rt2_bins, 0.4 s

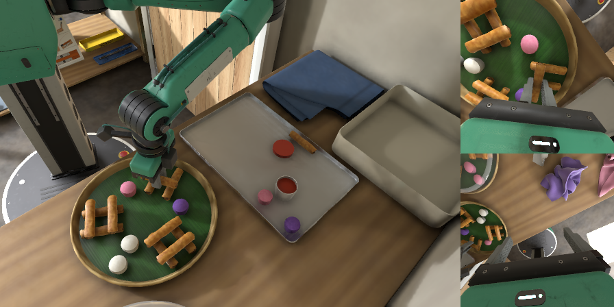R 568 -107 1052, 0 0 -100, 0 -100 0, 110. L 467 284 840, -1 0 -100, -77 64 1, 18. Base. Camera 889 240 1475, -54 28 -79, 38 92 6

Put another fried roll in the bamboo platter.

0 128 128 128 128 128 128 0 128 127 122 128 128 128 214 128 128 128
